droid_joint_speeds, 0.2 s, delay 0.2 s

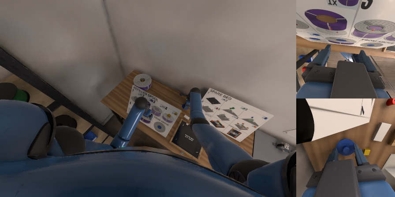R joints 7 32 49 0 -80 95, 605 -280 878, 0 0 -100, -98 21 0, 52. L joints -23 -3 123 1 -111 -4, 393 78 1019, 13 -7 -99, -46 -89 0, 92. Torso joints 817. Base. Camera 99 11 1728, 53 9 -85, 16 -99 0

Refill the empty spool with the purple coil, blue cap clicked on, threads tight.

[0.00, 0.00, 0.00, 0.00, 0.00, 0.00, 0.66, 0.00, 0.00, 0.00, 0.00, 0.00, 0.00, 0.03, 0.000, 0.000, 0.000, 0.00]
